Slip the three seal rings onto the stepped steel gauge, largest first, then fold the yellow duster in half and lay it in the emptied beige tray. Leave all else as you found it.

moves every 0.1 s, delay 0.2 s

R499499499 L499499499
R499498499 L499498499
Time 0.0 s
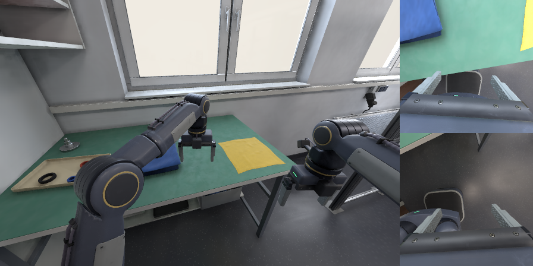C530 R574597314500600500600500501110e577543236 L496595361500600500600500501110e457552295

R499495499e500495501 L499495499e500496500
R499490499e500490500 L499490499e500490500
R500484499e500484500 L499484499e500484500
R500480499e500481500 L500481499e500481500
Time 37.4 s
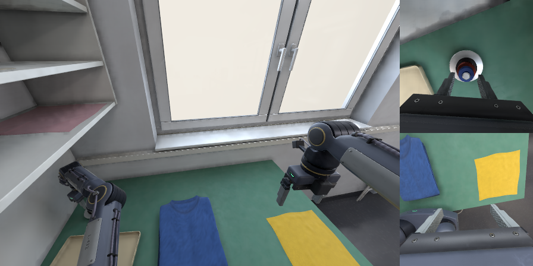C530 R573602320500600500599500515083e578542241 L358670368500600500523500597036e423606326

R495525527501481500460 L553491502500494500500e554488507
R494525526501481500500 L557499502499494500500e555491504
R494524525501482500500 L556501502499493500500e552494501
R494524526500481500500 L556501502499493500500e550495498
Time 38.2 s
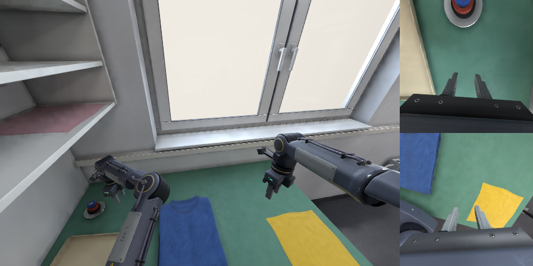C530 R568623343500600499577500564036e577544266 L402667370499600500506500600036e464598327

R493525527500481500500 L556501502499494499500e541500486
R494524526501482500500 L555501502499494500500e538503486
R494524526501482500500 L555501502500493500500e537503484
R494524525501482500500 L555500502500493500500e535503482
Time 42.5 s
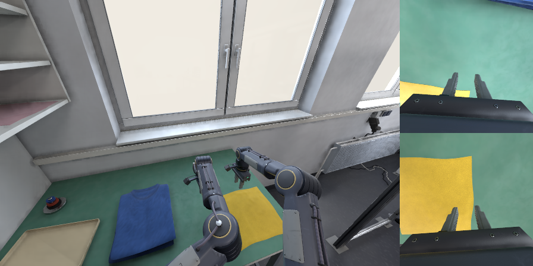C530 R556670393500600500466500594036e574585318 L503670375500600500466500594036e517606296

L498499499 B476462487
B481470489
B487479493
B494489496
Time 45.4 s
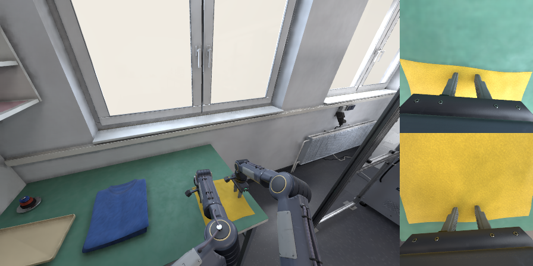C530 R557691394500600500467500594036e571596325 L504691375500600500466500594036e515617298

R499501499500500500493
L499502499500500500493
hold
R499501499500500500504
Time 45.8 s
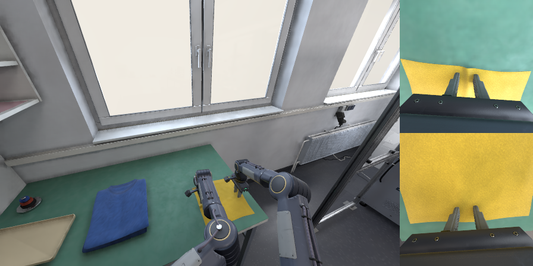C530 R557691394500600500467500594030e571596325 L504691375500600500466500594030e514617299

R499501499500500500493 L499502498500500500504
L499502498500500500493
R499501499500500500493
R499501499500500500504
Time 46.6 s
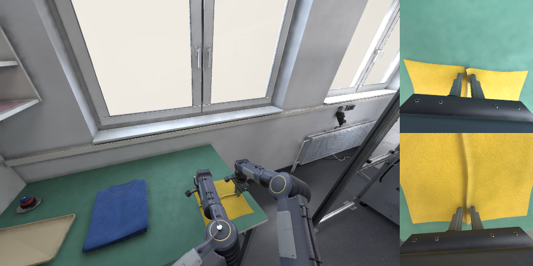C530 R557691394500600500467500594017e571596325 L504691374500600500467500594012e515617298

R499501499500500500504
L499502499500500500497
hold
hold
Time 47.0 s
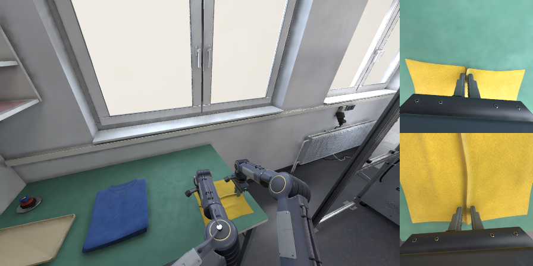C530 R557691394500600500467500594017e571596325 L504691375500600500466500594003e515617298

R499501499500500500504
hold
hold
hold
hold
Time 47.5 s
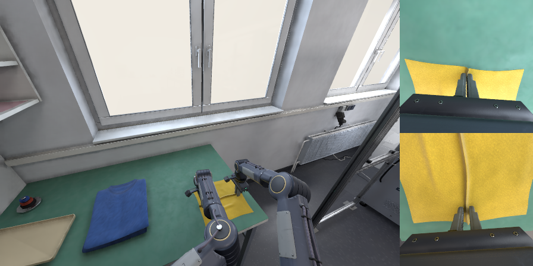C530 R557691394500600500467500594012e571596325 L504691375500600500466500594003e515617298

R499501499500499500504
hold
R499501498500500500504
hold
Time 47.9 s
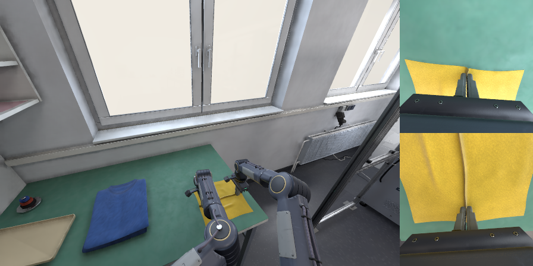C530 R557691394500600500466500594003e571596325 L504691375500600500466500594003e515617298

hold
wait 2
R499493498 L499493498
R499482498 L498483498e500494500
R499466499 L499466499e500486498
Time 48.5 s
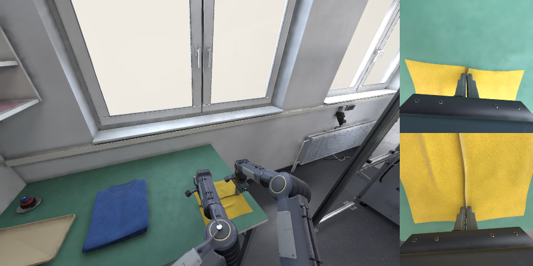C530 R557691393500600500467500594002e571596325 L504691374500600500466500594002e515616298

R499454499 L499455498e498478500
R499447499 L499448499e497475498
R499447499 L498447499e495475500
R500445499 L499445499e494475500
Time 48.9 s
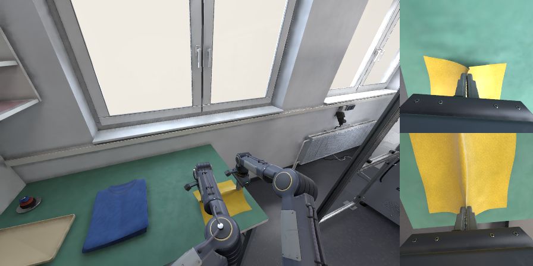C530 R557674393500600500467500594002e571587321 L504675374500600500466500594002e515608296

R498447498 L497448498e492475501
R495448495500502500500 L493448498500502500500e490474502
R489450489500504500500 L486450496500504500500e489474503
R479461481500506500500 L475461493500507500500e491479501
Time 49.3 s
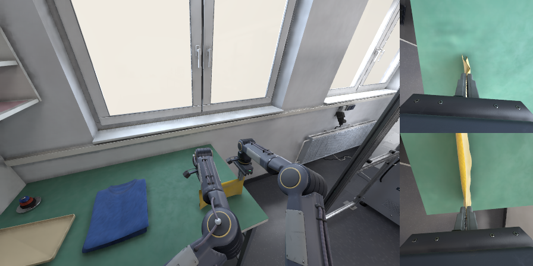C530 R556650392500600500468499595002e570578316 L502650374500600500468500595002e512597296

R470471473500509500500 L465472491500509500500e492483500
R464485468500511500500 L459485490500511500500e493487501
R462495466500512500500 L457495490500512501500e493490502
R461500465499513500500 L456500490500513501500e492492504
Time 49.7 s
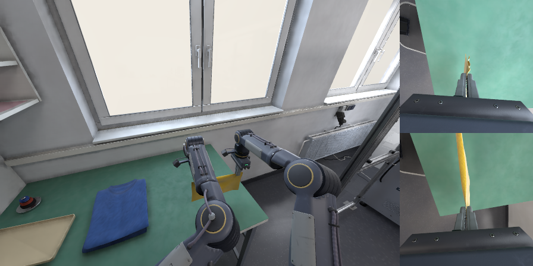C530 R546640383500600501479499598002e568566309 L490640371501600500479500598002e509589295

R459501464499513500500 L455501489500513500500e491492505
R459500464500513500500 L457501490500512500500e490493507
R458501464500513500500 L457501490500512501500e489493508
R458501464500512500500 L458501490500513501500e488493508
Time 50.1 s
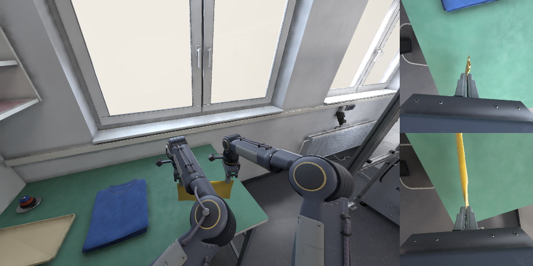C530 R527640367500600501500499600002e564558302 L470641367501600500499500600002e506585297

R458501465500512500500 L459501490500513501500e487492509
R458501466500512500500 L460501490500512500500e486492509
R461500469499512500500 L464501490500511500500e486493509
R470500475499509500500 L472501492500509501500
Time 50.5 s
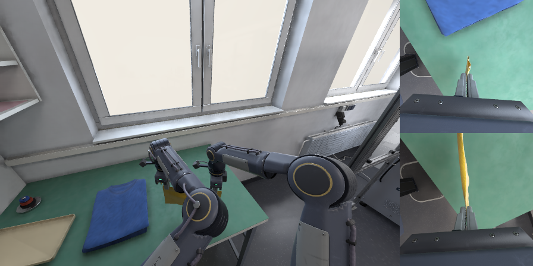C530 R512641355500600501515499599002e557553297 L456641364500600500515500599002e501582300

R480500483500506500500 L482500495500506501500
R490500491 L491499497
L497499498500501500500
hold
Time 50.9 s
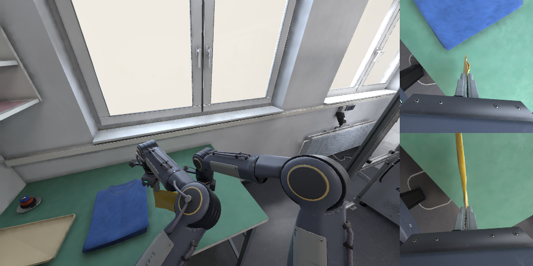C530 R503641348500600501524499597002e553552296 L447642362500600500524500597002e497580301

hold
hold
hold
hold
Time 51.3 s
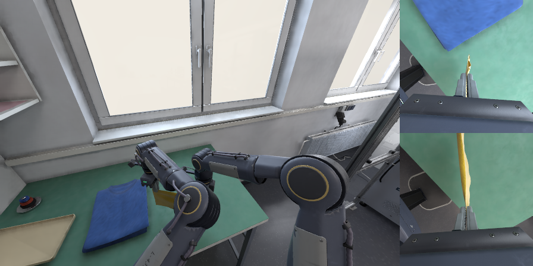C530 R503642348500600500524500597002e553552296 L447642362500600500524500597002e497580301

R501499499 L501500499
hold
R501500499
hold
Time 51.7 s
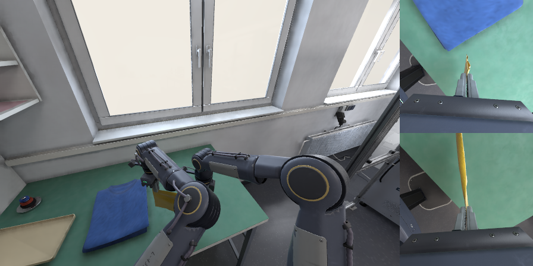C530 R503641348500600500524499597002e553552296 L448642362500600500524500597002e498580301

hold
R500499499
hold
hold
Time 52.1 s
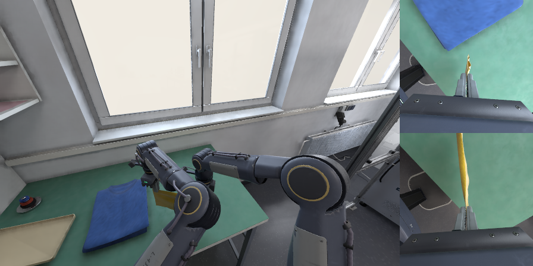C530 R503642348500600500524499597002e553552296 L448642362500600500524500597002e498580301

B500504503
B500512507
B500522513
B500532518
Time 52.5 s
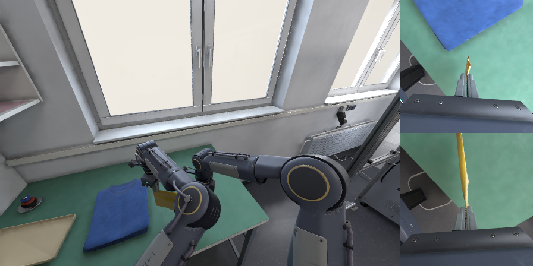C530 R503642348500600500524500597002e552552296 L447642362500600500524500597002e497580301

B500540524
B499547528
B499554532
B498561536
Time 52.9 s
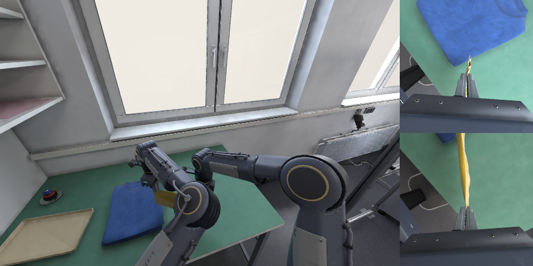C530 R503642348500600500524500597002e552552295 L447642362500600500524500597002e497580301

B498567540
B498569541
B498571542
B498574544
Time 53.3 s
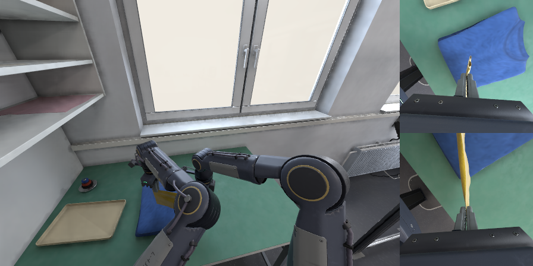C530 R503642348500600500524499597002e553552295 L448642362500600500524500597002e498580301

B498574544
B498572543
B498572542
R499499499500500500500 B498565539
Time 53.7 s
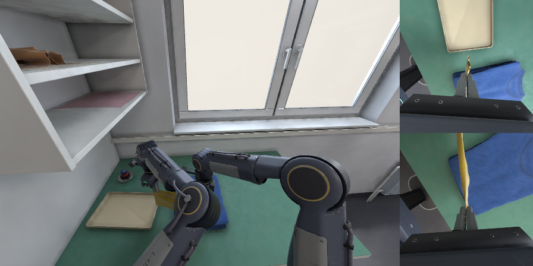C530 R503642348500600500524500597002e553552295 L448642362500600500524500597002e497580301

B498563537
B499555533
B500548529
B500540525
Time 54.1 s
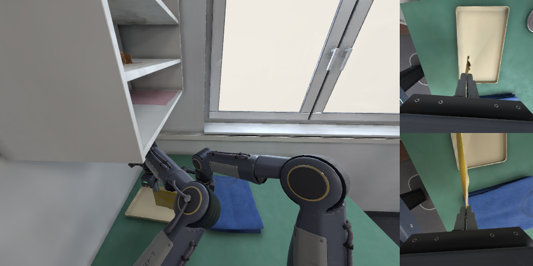C530 R503641348500600500524500597002e554552296 L448642362500600500524500597002e498580301

B499534520
B500524514
B500514508
hold
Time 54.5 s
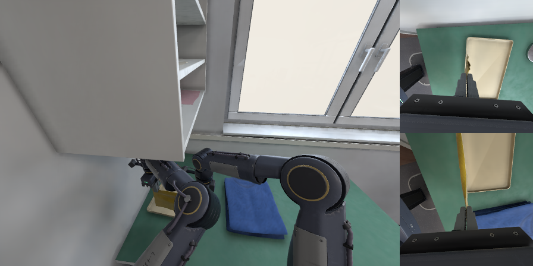C530 R504641348501600500524500597002e554552296 L448642362500600500524500597002e499580301

hold
R501499498
L499499499
hold
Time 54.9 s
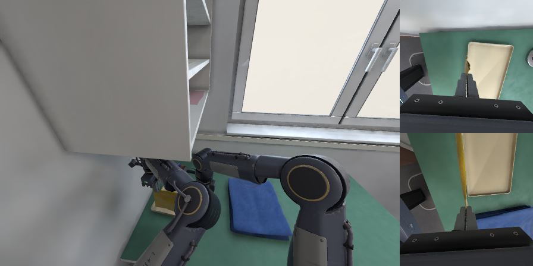C530 R503642348500600500524500597002e553552296 L448642362500600500524500597002e497580301

hold
hold
hold
hold
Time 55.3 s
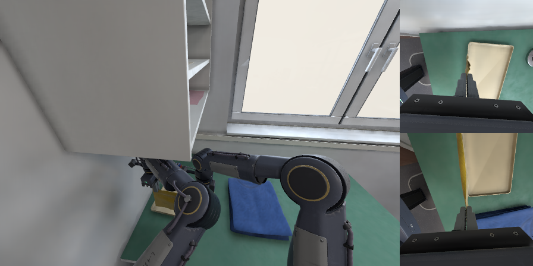C530 R503641348500600500524500597002e553552296 L448642362500600500524500597002e498580301

hold
hold
hold
R495506499 L495506499
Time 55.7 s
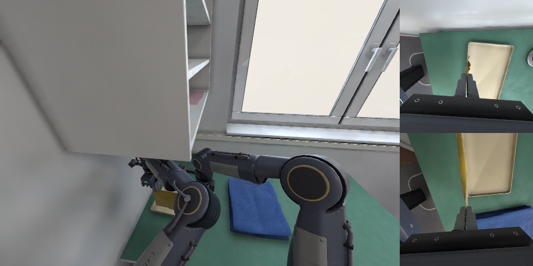C530 R503641348500600500524500597002e553552296 L448642362500600500524500597002e498580301

R490514499 L490514499
R485524499 L485524499
R486529501 L485528500
R492528508 L492528508e495516515
